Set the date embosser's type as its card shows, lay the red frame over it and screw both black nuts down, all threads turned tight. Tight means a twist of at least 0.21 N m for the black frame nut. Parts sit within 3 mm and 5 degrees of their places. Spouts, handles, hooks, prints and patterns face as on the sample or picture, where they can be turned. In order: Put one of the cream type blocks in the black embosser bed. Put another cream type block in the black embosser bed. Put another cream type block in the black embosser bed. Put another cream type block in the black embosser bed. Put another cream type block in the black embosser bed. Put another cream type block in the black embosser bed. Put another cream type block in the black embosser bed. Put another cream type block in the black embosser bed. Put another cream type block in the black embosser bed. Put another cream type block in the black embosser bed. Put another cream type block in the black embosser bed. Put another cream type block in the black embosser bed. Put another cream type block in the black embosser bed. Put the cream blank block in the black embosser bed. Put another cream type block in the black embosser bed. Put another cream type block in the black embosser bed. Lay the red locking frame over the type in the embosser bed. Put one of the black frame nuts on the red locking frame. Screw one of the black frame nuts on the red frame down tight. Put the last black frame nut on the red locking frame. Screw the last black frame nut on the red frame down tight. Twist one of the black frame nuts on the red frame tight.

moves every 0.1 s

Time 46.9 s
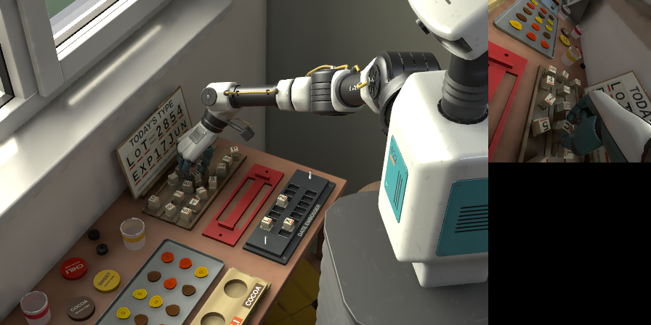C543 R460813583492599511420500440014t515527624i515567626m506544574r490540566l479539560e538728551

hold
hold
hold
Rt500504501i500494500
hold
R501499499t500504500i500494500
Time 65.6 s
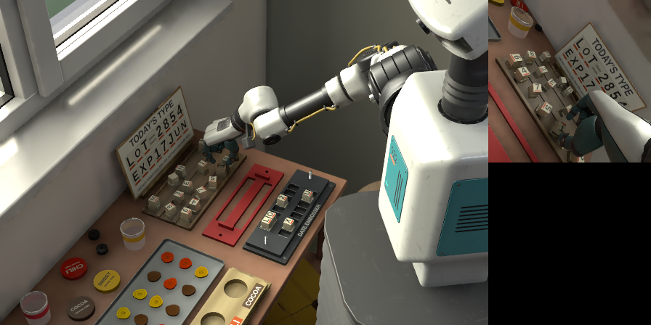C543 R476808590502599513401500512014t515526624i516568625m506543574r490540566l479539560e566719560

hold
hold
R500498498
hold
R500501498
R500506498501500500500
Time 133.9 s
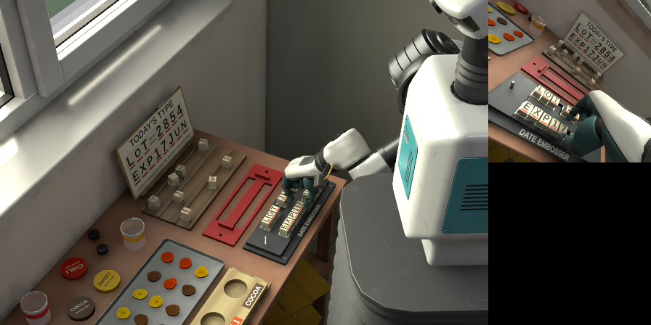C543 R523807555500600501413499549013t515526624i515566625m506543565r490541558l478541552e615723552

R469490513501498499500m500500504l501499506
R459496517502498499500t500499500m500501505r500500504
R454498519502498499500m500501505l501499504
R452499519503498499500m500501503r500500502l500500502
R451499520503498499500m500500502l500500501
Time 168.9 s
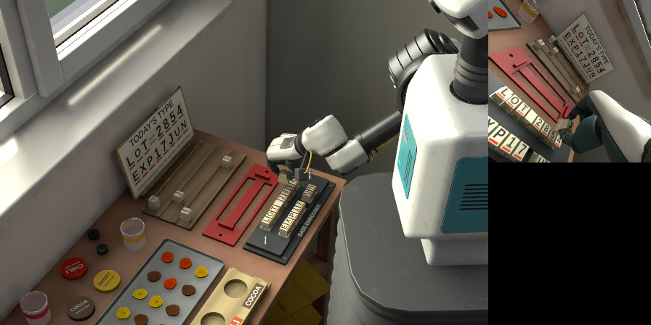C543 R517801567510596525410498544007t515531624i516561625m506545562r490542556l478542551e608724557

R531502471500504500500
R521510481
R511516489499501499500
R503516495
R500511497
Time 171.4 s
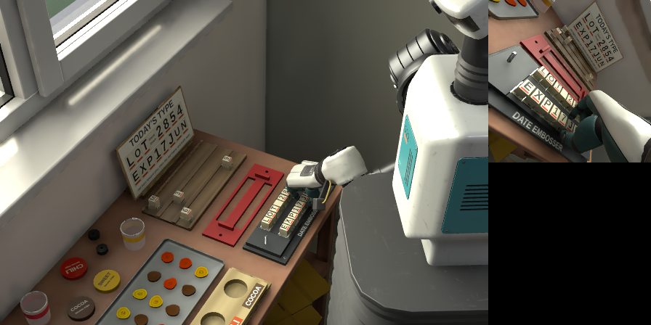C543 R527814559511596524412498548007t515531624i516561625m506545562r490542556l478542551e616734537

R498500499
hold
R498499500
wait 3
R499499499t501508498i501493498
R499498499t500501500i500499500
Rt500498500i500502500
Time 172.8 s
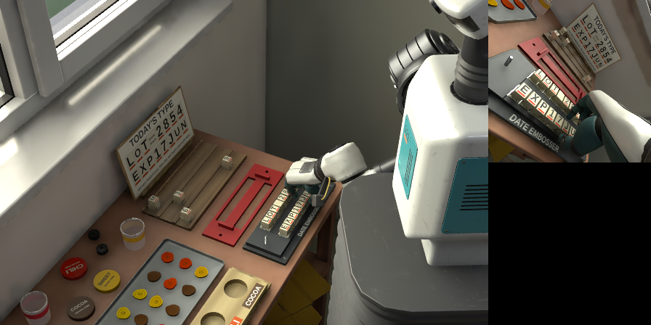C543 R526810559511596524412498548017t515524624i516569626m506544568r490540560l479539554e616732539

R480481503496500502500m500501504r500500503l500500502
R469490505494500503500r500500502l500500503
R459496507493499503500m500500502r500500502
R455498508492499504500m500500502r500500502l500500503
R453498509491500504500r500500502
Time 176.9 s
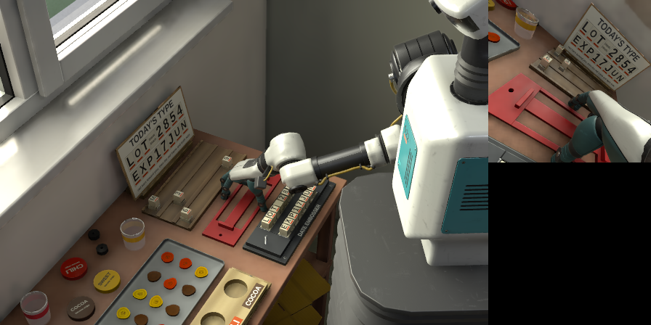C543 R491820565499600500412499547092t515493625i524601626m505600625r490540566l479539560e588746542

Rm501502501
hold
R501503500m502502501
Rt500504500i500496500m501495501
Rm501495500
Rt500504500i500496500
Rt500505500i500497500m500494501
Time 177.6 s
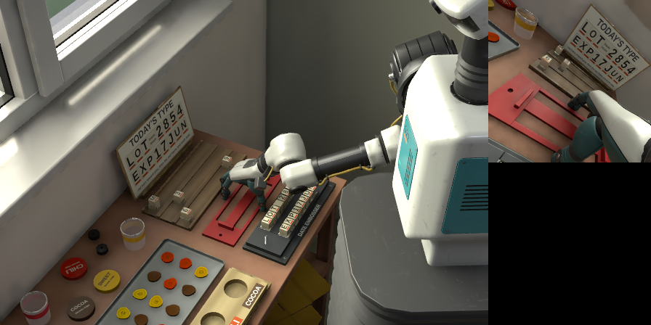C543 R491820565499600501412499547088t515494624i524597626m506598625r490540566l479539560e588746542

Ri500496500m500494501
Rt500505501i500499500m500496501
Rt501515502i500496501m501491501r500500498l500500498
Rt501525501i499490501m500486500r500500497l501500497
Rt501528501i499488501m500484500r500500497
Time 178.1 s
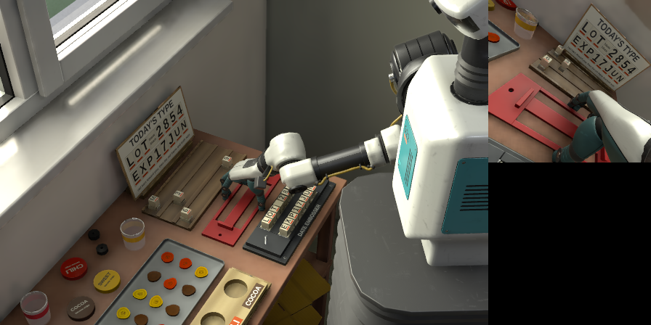C543 R491820565499600500412499547081t514499625i523595626m506595625r490540564l479539558e588746542

R501504499t502527500i499486501r500500497l501501497
Rt502527500r500500497
Rr500500497l500500498
R502502500r500500497l500500498
R502499500
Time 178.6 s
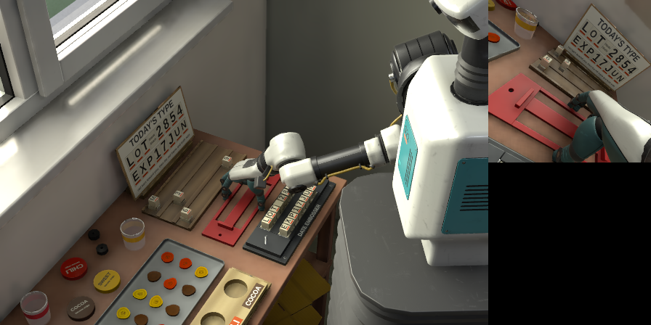C543 R491819565499600500412499547081t515499625i523594626m506595625r490540560l479540554e588746542

R501493499500500499500r500501497l500501498
R501484499
R499476499
R500473499i499486501r499501499l500501498
R502473498
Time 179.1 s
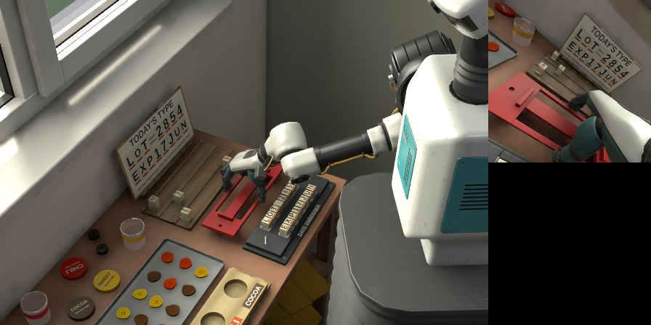C543 R491812565500600500412500547080t515499625i523594626m506595625r490541557l479541552e590742547

R505474497
R511480494t501527500r500501499
R519488491
R525494489501500500500
R528497487
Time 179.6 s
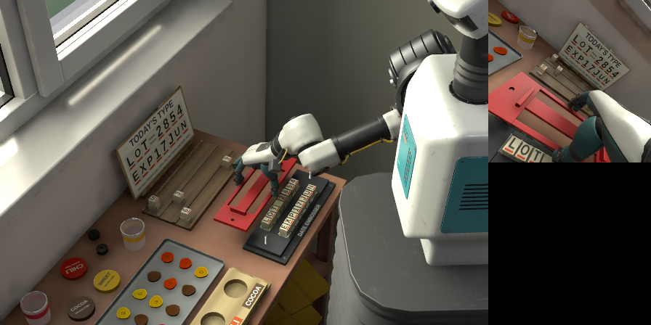C543 R500804562500600501412499547080t515499625i523594626m506595625r490542556l478542551e598733554

R529498487501501500500
R529499487
R528499488
R526499488501500500500
R521500490
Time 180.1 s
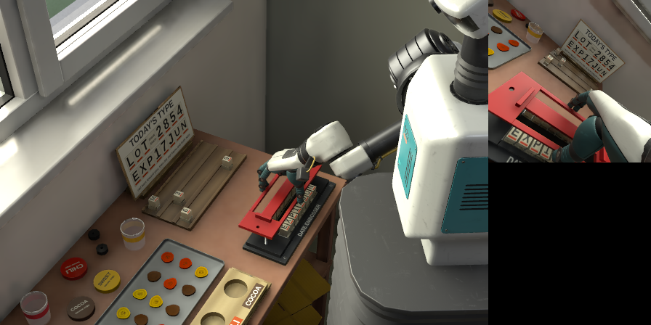C543 R515804556499600502412498548080t515499625i523594626m506595625r490542556l478542551e609726553

R515502492
R508503496
R503503498
R500502499
hold
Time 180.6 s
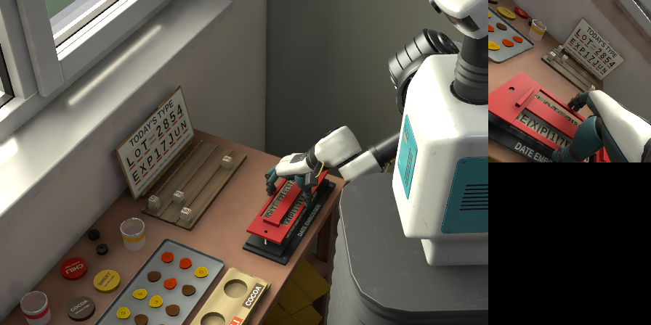C543 R518806555500600502412498548080t515499625i523594626m506595625r490542556l478542551e613726551

hold
hold
R499499498500500499500
R499501498
R498502499
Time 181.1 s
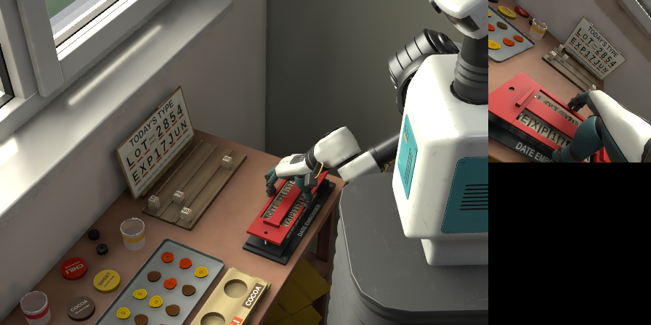C543 R518807554500600502412499548080t515499625i523594626m506595625r490542556l478542551e613727550

R499502499
R499501499500499500500
R499501499t500527500i500486501r500501500
R499501499500500500500
R499501499500502500500
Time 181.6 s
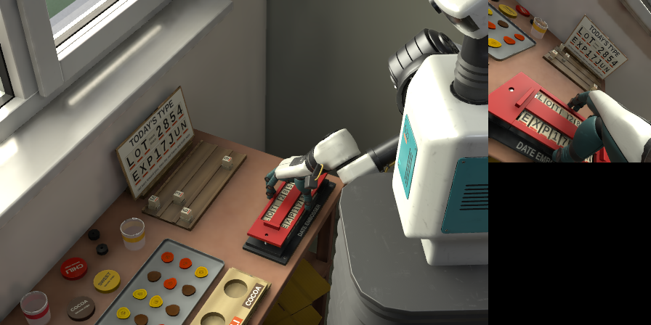C543 R518808554500600502412499547080t514499625i524594626m506595625r490543556l478542551e613728548

R499501499501501500500
R499501499
R499500499500499500500
hold
hold
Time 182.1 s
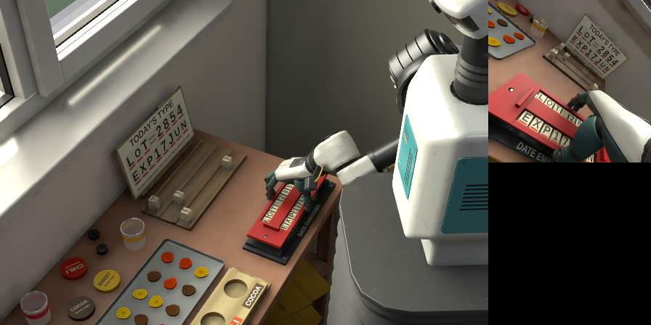C543 R518809554500600502412499548080t514499625i524594626m506595625r490543556l478542551e613729547

R499501499
R500504499
R500507499
R499508499
R499507499
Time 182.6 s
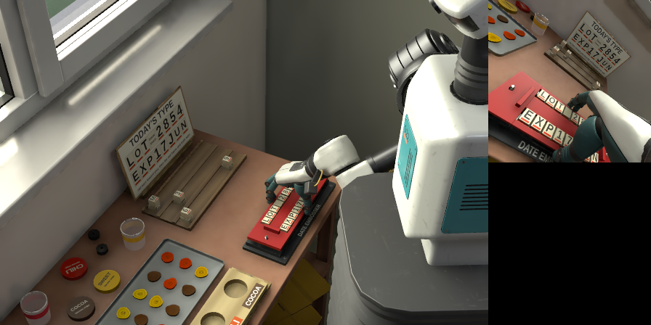C543 R518813554500600502412499548080t514499625i524594626m506595625r490543556l478542551e613732544

R499505499
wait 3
Rt501513501i500493501m500493500
Rt499500500i500500501m500499500
R499498499t500498500i500502500m500502500
R499497499t500496500i500504500m500504500
R500495499t500495500i500505500m500508500r500499502l500499501
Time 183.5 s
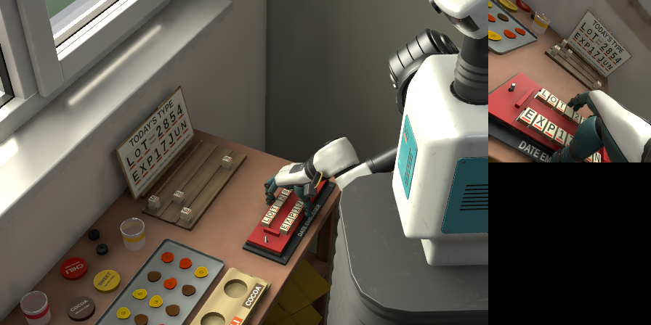C543 R518814554500600502412499547086t514496625i524597626m506597625r490543556l478542551e613733543

R500491499t501495499i500505499m500506500r500500504l500498505
R499485500r500499504l500499504
R499479500499500500500r500497504l501498504
R499475500i500501500r500498504l501499504
R499476499499500500500r500499505l501499504
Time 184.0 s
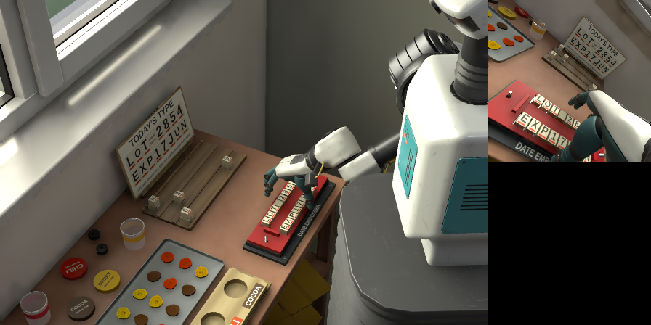C543 R518806555500600501412499548096t515491624i524602625m506603625r490540562l479539556e613725552

R499481499499500500500
R499486498
hold
hold
R500499499
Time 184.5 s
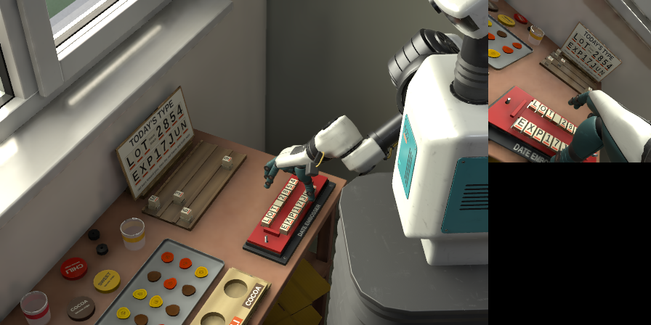C543 R518800555500600500412500548096t515491624i524602625m506603625r490540566l479539559e610717560

hold
R499499499
Ri499501500m500499500
Rt500499500i497501499m499485499
R499499499t500498500i494502499m499457485
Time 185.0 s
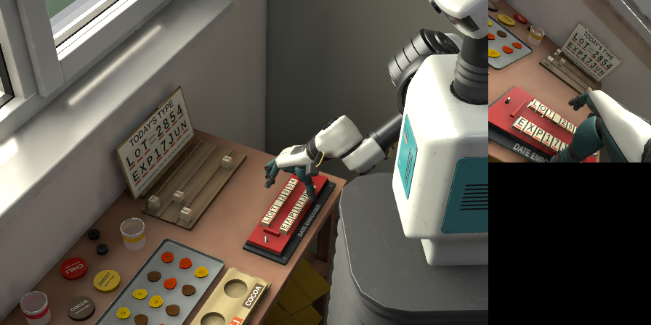C543 R518800555500600500412500548092t515490624i522601626m506592625r490540566l479539559e610717560

Rt500498499i493503498m500446461
Rm501462454
Rt500499500i497503499m501485467
hold
Rm500499495
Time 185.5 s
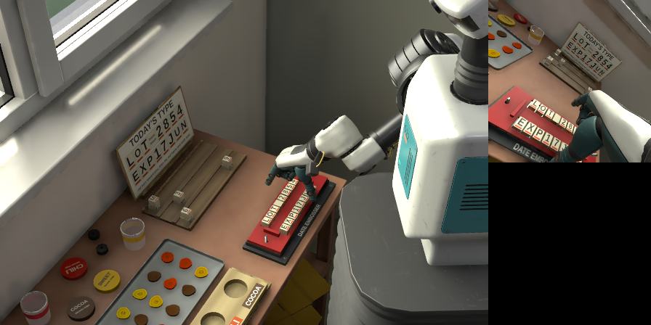C543 R518800555500600500412500548072t515488623i515605624m506544576r490540566l479539559e610717560

hold
R497497498t500517501i500489501
R495492497500499499500i500484502
R487483495502497499500t500514501i500485501
R475472491505493499500t500512500i500488500
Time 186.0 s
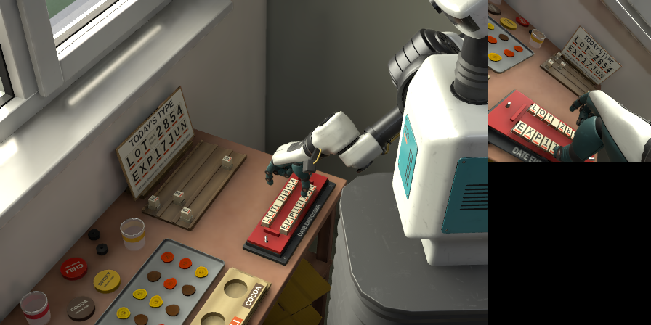C543 R515796554500600502411500545046t515505624i515588626m506544574r490540566l479539559e608715563

R462464487507490499500t500514500i500489500
R453460484508487498500t500512500i500489500
R448459484509485499500t500505500
R445459485509483500500t500505499i500494499m500500499
R446464489508482501500t500501500i500495500m500500501
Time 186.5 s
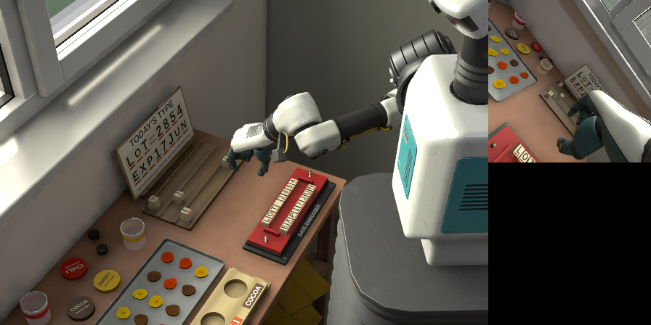C543 R490776548499599516402496521025t515519624i515575625m506544574r490540566l479539559e594731558

R448469492507481501500t500503500m500500501
R450479495507480502500t500504500i500495500m500500501
R450489497506479502500t501515497i501485497m500500497r500500498l500501498
R450496497505478502500t500501500i499500500m500500499r500500501l500500501
R452498497504477502500m500500501r500500501l500500501
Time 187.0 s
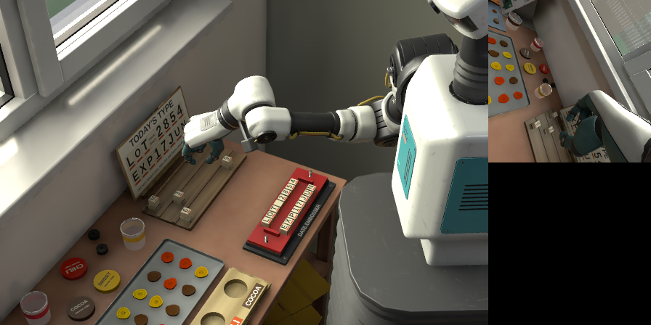C543 R464769546489597524401493484014t515526623i515567625m506543573r490540565l479539559e571745548

R453499496504477503500i499508501m500500502
R454499496504476503500
R455500494503476502500
R455499492504476501500
R459499490504478501500
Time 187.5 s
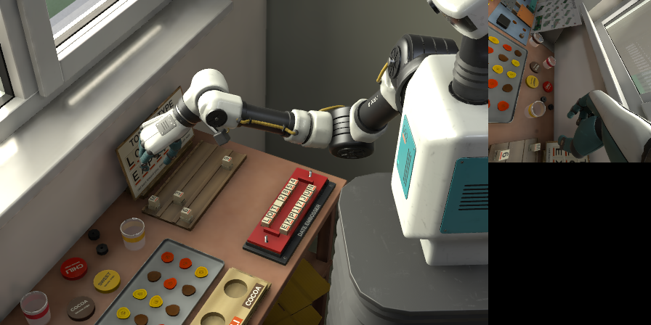C543 R440769544477595523417493445021t515522624i515572625m506543574r490540566l479539560e548746541

R465499490503481502500
R475499492502486501500
R487498496502492501500
R495498498
R500498499500499501500
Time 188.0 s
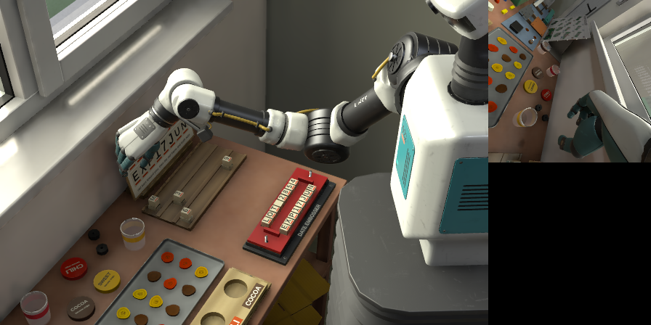C543 R431769541472594521427494431021t515522624i515572625m506543574r490540566l479539560e536744536

hold
hold
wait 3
R502498499
R503498499
hold
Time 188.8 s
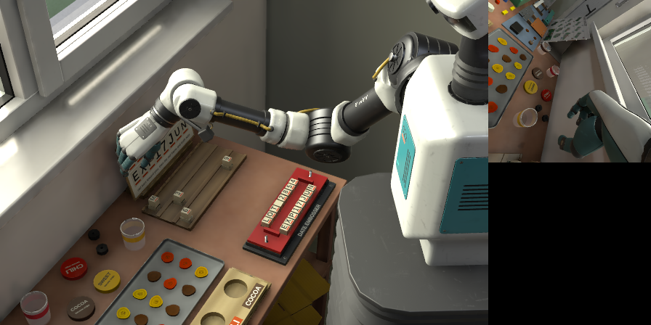C543 R431769541472594520428493431021t515522624i515572625m506543574r490540566l479539560e536744537

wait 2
R500499499
R501505499e499506501
R501514499e500515502
R502524499500500499500e500523502
R501527499e500525502
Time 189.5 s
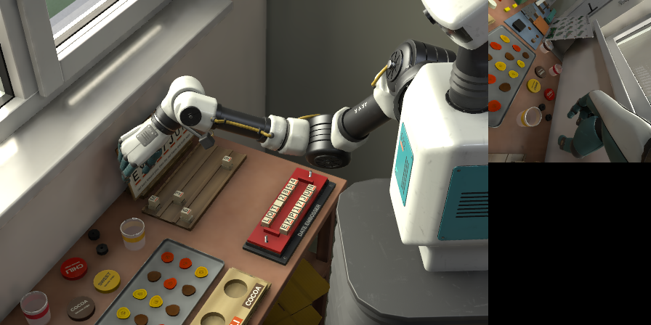C543 R432776541472594520428494431021t515522624i515572625m506543574r490540566l479539560e536750537

R500524499e500524502
R500520499e500523503
R501518499e500522504
R501519499e501522504
R501518499e501522504
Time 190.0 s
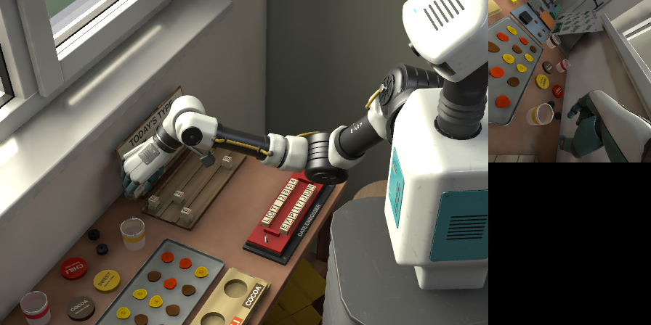C543 R431788541473594520428494431021t515522624i515572625m506543574r490540566l479539560e536762537

R500517499e500522505
R501513499e500522506
Re500514506
hold
hold
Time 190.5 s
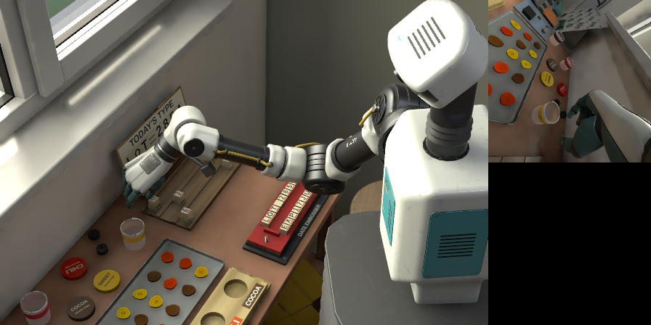C543 R431794541472594521428494431021t515522624i515572625m506543574r490540566l479539560e536771539

R501499499
hold
hold
R498499499
R494499498
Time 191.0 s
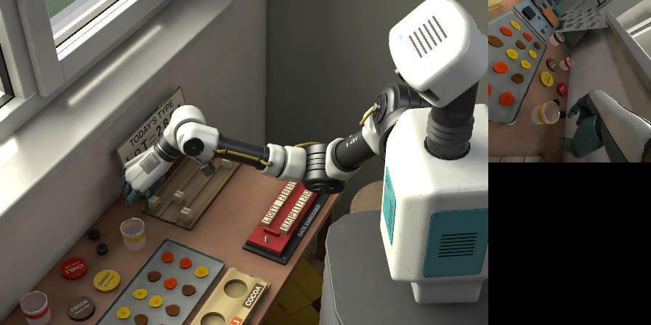C543 R431794541472594520428494431021t515522624i515572625m506543574r490540566l479539560e536770539

R482502497
R470506496500500501500
R459515495
R455523494501501501500
R456528494
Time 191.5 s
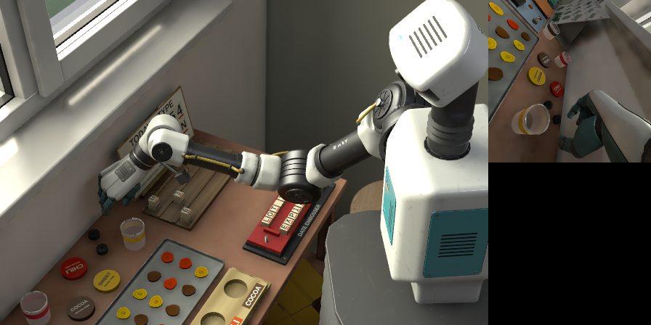C543 R415800540472594520427493432021t515522624i515572625m506543574r490540566l479539560e520767528

R462529495
R472525497
R484517497
R494508498
hold
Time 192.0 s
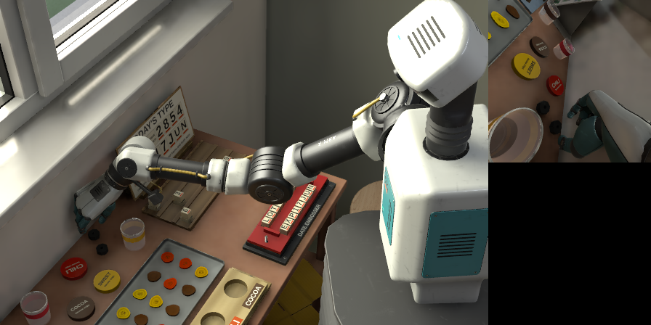C543 R402812538472594521427494432021t515522624i515572625m506543574r490540566l479539560e506758521

hold
hold
hold
R501503500500499500500
R501508500
R501512500500499500500
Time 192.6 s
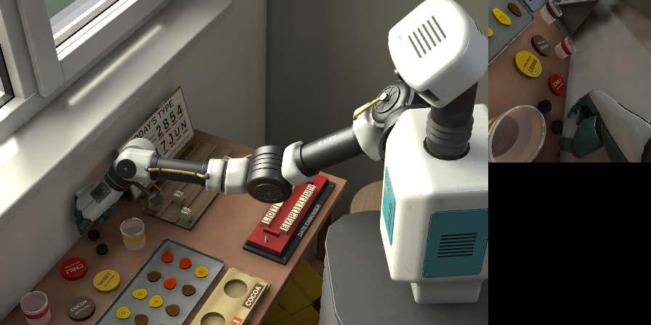C543 R402813538472594521428493431021t515522624i515572625m506543574r490540566l479539560e505757521

R501512499500499500500
R501509499
R501506498
R502503498
hold
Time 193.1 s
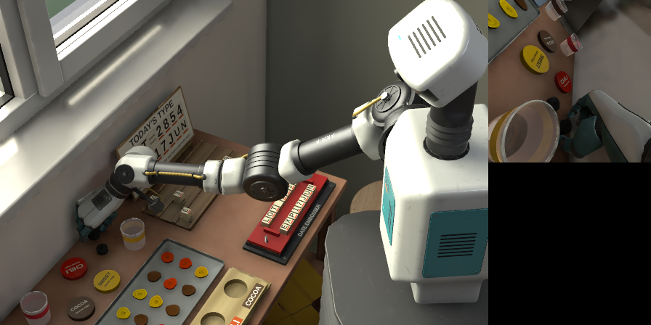C543 R402819538472594520428493431021t515522624i515572625m506543574r490540566l479539560e504755521

hold
Rt500506500i500495500
R501499500
R501500499i500495500
Rt500504500i500495500
Rt500504500i500495500
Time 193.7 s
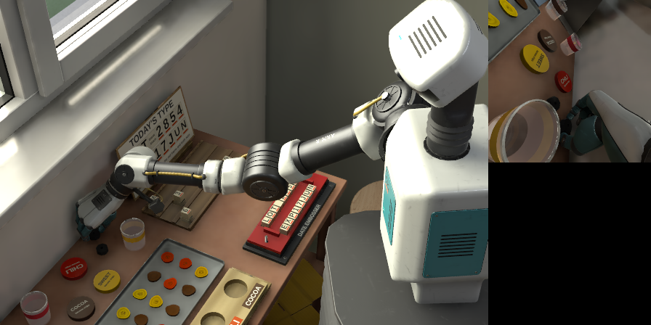C543 R402819538472594521428493431013t514527624i515567625m506543574r490540566l479539560e503755521

R501499499t501505500i500495500
R501498499t501504499i500496499
R501497499t502510497i502490497m500500497r500500498l500501498
R502493499t503516495i503484495r500500497l501500497
R502487499t502512497i502489497m500500497r500500497l501500497
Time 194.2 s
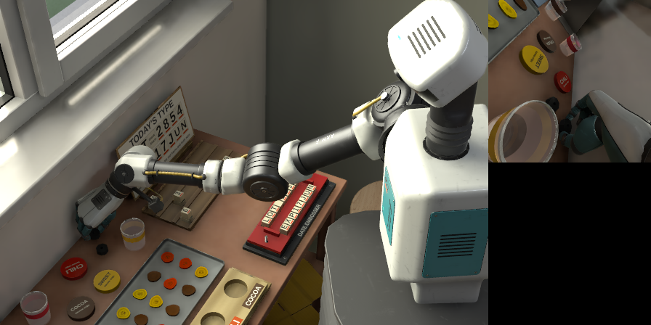C543 R402818538472594521428493431010t515529624i516564625m506543572r490540564l479539557e504755521

R505476501500501500500t500507498i500494498m500500497r500500497l501501497
R510467503500502500500m500500497r500500497l501500498
R521466509500505500500m500500497r500500497l500500498
R532474514500509500500t501508498i502491498m500500497r500500497l500500498
R542486520500512500500t501510497i502489497m500500497l500500498
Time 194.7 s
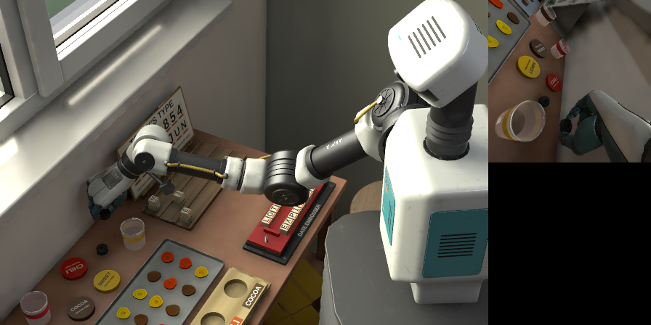C543 R411805543474594523422493438011t515528624i516565625m506544567r490540559l479540554e515764525

R548494523500513500500t501512497i502488497m500500497r500501497l500501498
R550498524500514500500t501514497i501486496m500500497
R551498524500514500500t502515496i502485495l500501499
R551499524500514500500t501516496i502484495m500501498r499501499l500501499
R551499525500514500500
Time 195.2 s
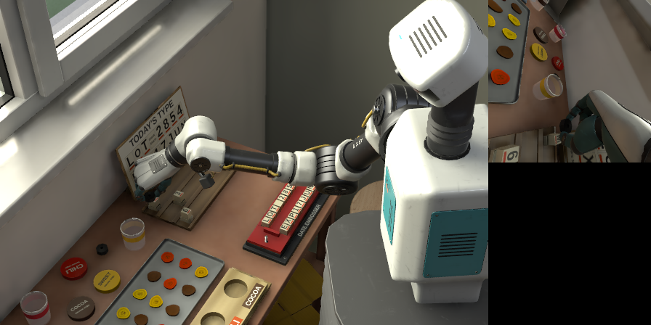C543 R437804556480594529409493458010t514529624i515564625m506544563r490541557l478541552e543772540

R550499524500515500500m500501499r499501499l500501499
R549499523500514500500
R543499520500512500500
R534499516500510500500
R522498510500507500500
